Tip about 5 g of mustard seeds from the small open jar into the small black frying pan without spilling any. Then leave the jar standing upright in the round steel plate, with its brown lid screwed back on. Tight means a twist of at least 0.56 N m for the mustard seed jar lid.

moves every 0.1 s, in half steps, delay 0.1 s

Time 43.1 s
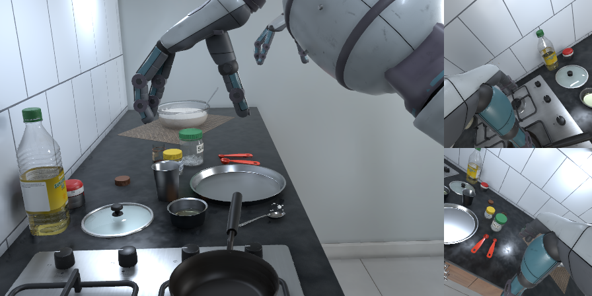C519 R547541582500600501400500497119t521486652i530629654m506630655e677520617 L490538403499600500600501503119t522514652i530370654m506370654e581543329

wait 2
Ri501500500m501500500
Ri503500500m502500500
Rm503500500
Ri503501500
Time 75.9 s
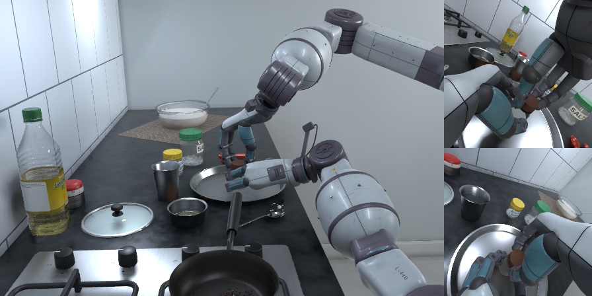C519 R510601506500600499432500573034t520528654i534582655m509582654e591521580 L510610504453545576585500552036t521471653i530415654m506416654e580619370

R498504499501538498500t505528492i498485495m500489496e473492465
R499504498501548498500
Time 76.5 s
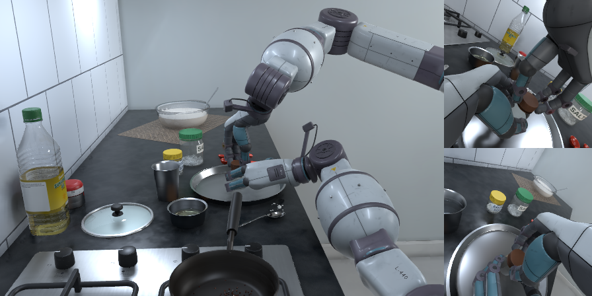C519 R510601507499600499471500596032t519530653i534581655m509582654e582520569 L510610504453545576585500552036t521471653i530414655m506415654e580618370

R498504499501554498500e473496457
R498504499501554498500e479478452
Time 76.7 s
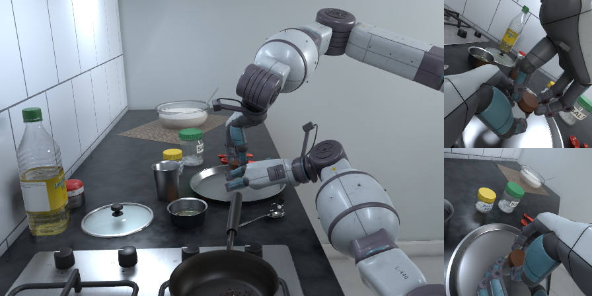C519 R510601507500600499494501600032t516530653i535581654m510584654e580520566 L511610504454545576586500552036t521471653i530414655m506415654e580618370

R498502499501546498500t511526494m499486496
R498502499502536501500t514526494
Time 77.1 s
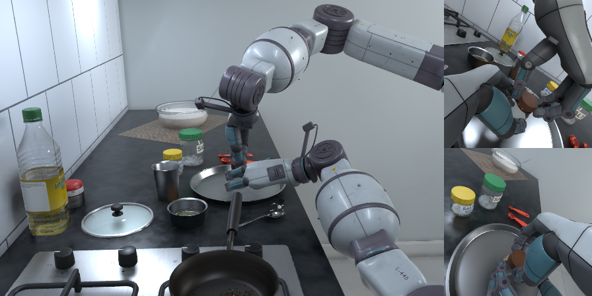C519 R509601507499600500517500599032t514530652i535580654m510584654e577519560 L511610504454545577586500551036t519470652i530414655m506414655e580618369

R500502500
Rt517527493
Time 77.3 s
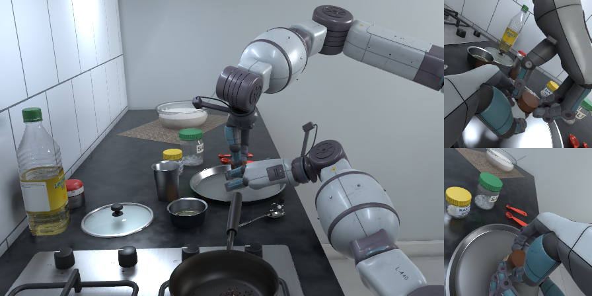C519 R509601507500600500518501598032t514530652i535580654m510584654e577519560 L511610504454545577586500551036t520470652i531413655m506414655e580618369

hold
R498504499501508498500t518527493i496487496 L500502500500496500500
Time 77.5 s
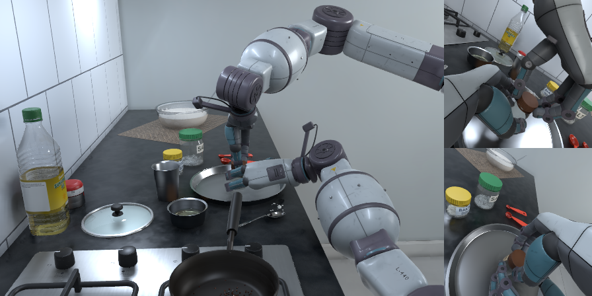C519 R509601507500600500518500598032t514530652i535580654m510584654e577519560 L511610504455545577586500551036t520470652i531413655m505414655e580618369

R500504500500512500500e495498490
R498504499500516500500t519528493
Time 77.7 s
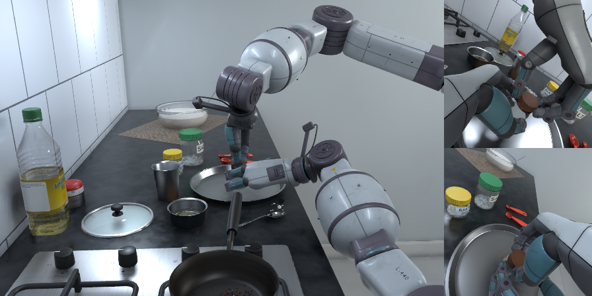C519 R509601507500600500520500598032t515530653i534580654m510584654e577518560 L511610504454545577586500551036t520469652i531413655m505414655e580618369

R500504500500518500500 Lt506478495i498521494
R499504502501518498500
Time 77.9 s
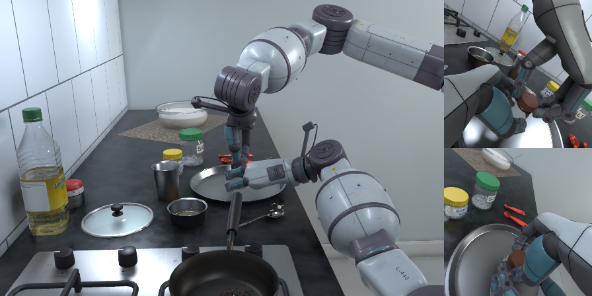C519 R509601507500600500524500597032t515530653i534580654m510584654e577518559 L511610504455545577586500551036t519469652i531413655m505414655e580618369

hold
hold
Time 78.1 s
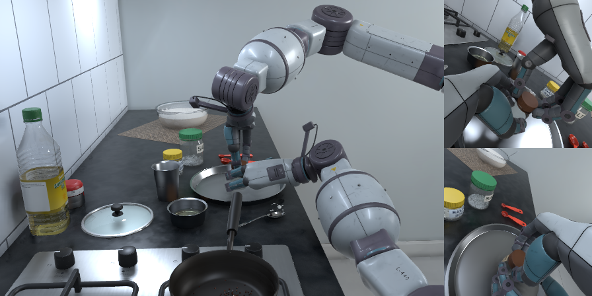C519 R510601507500600500528500596032t515530653i534580654m510584654e576519559 L511610504455545577586500551036t519469652i530413655m505414655e580618369

hold
R500502500500488500500t520528493i497486496m498485495 Lt508478495
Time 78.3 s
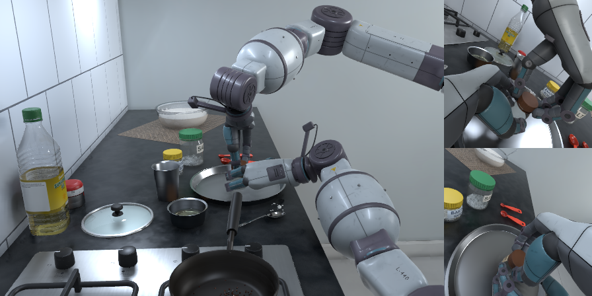C519 R510601507500600500528500596032t515530653i534580654m510584654e576519559 L511609504455545577586500551036t519469652i530413655m505414655e580618369

R500502500500472500500 Lt506483497i499516496m500508498
R502502501500462500500e515490519 Lt502494499i500506499m500503499
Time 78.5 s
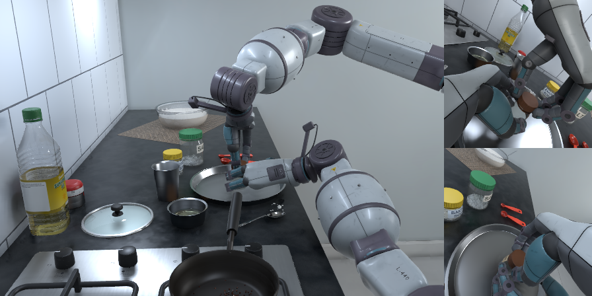C519 R510601507500600500518500598032t518530653i534581655m508583654e577518560 L511610504455545577586500551036t520470652i530413655m505414655e580618369

R502502501500464500500 Lt499500500i500499500m500499500
R502502499500476500500t510527492i497482494 L499500504t499501500
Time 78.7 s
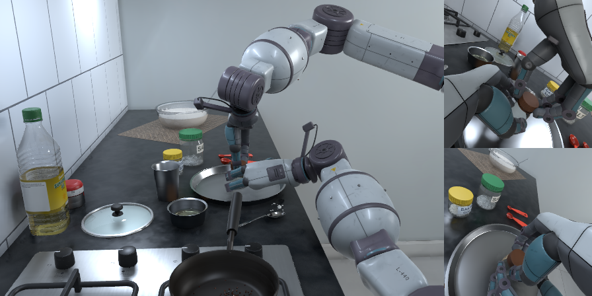C519 R510601507500600500505500600031t529530654i533583655m508580653e579517562 L511610504454545576586500552035t520469652i530412656m505415655e580618369

Rt503520495i498486496m500493497 Lt499502500m500497500
Rt497507499i500495499m500499500 Lt500502500i500501500
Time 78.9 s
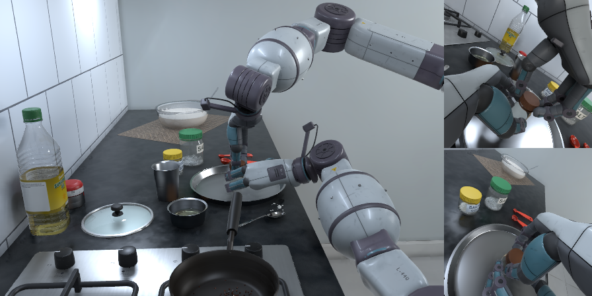C519 R510601507500600500500500600030t533530654i532583655m508578653e579517563 L511610504453545576585500552039t519470652i530410656m505413655e580619370

Rt494500500i501500500m500503501 Lt500504500i500499499m500496500
Rt495499500i501500500m500503501 Lt501507500i500494499m500493500
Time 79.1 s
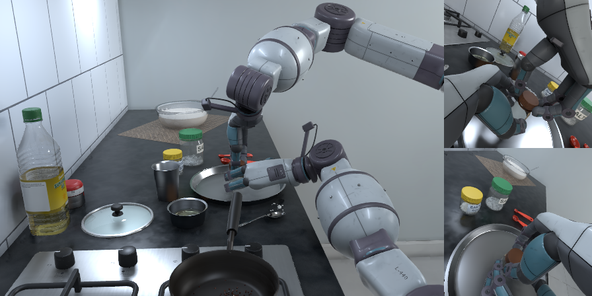C519 R510601507500600500501500600032t531529654i533584655m508579653e580517563 L510610504453545576585500552040t519471652i530410656m505412655e580619370

Ri500501500m500502500 Lt501510501i500490499m500491500
Rt499499500m500502500 Lt501512501i500489500m500490500
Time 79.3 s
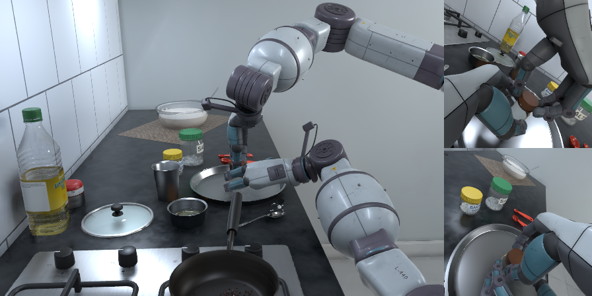C519 R510601507500600500501500600035t528528654i534585655m508582654e579517563 L511610504453545576585500552052t520477653i530404655m505406655e580619370

Rt499497500i500503500m500503500 Lt501511501i500492500m501491500
Rt497494499i500507499m500508500 Lt501506500
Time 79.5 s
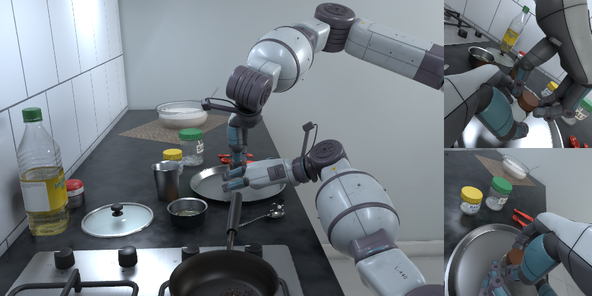C519 R510601507500600500501500600037t528527654i533586655m508583654e579517563 L511610504453545576585500552063t520483653i530399655m505401655e580619370

Rt495492499i500510499m501511500
Rt496492500i500510500m501512501
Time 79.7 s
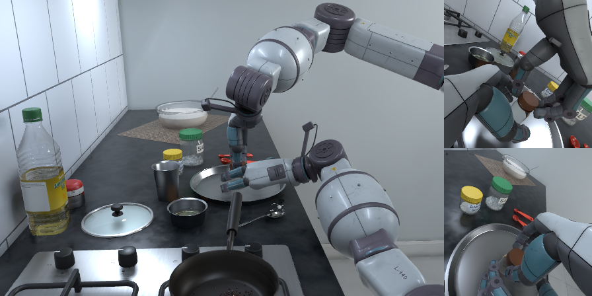C519 R510601507500600500501500600045t526524653i534590655m508587654e579517563 L511610504453545576585500553070t521487653i530397655m506397655e580619370

Rt497494500i500508500m501510501
Rt498497500i500504500
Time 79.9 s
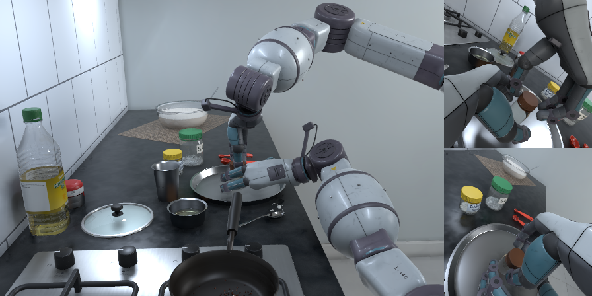C519 R510601507500600500501500600057t523519653i534597655m509595654e579517563 L511610504453545576585500553070t521487653i530397655m506397655e580619370

hold
hold
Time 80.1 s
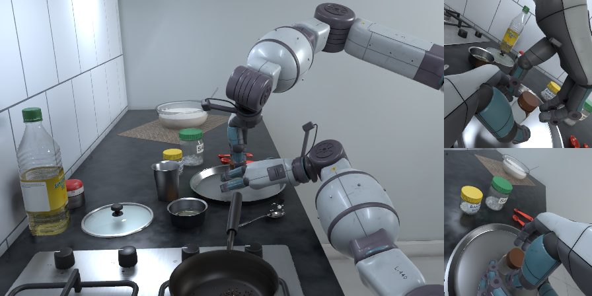C519 R510601507500600500501500600062t522517653i534599655m509599655e579517563 L510610504453545576585500553070t521487653i530397655m506397655e580619370

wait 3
L504498495
R500498500 L508492486
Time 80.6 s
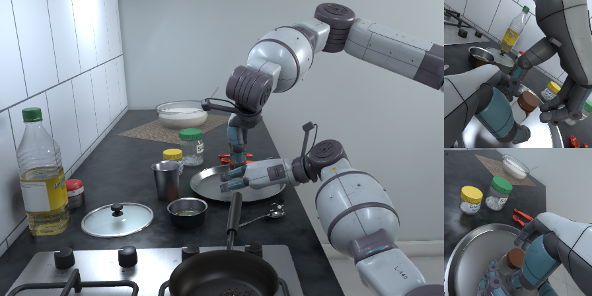C519 R510601507500600500501500600062t522517653i534599655m509599655e579517563 L511610504453545576585500553070t521487653i530397655m506397655e580619370

R501492498 L516484474
R501482498 L521476465t500501500m500499500e504488466
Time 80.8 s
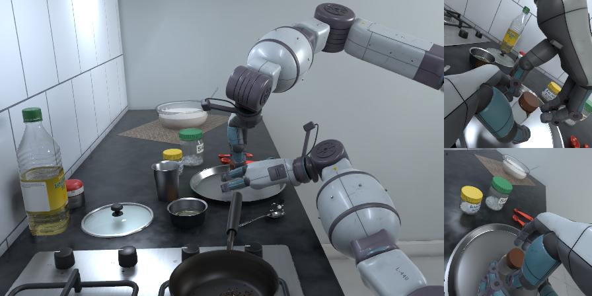C519 R510601507500600500501500600062t522517653i534599655m509599655e579517563 L512609503453545576585500553070t521487653i530397655m506397655e580619368

R500464500 L528466454t500505500i499496500m500496500e505482456
R500448500t499499500i500501500m500501500 L533454445i499495500m500495500e505478449
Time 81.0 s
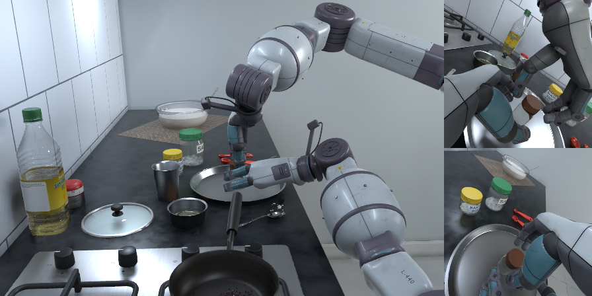C519 R510598507500600500501500600062t522517653i534599655m509599655e580515563 L515605497453545576585500553072t521488653i530396655m506396655e581617363

R500430500t499495500i500504500m500504500 L537448440i500496500e507478448
R502418499t500492500i500507500m500508500 L536444444e507476450
